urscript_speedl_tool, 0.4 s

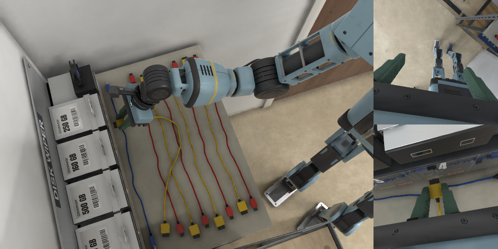R -191 984 384, -56 81 -19, -32 0 95, 23. L 472 645 -75, 0 100 0, -66 0 75, 110. Camera 1030, 0 93 36, 100 0 0

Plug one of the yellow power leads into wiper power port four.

speedl(in_tool([0.023, 0.002, 0.024, 0.00, 0.00, 0.00]), a=5) # right
rq_move(255) # right
speedl(in_tool([0.000, 0.000, 0.000, 0.00, 0.00, 0.00]), a=5) # left
rq_move(0) # left
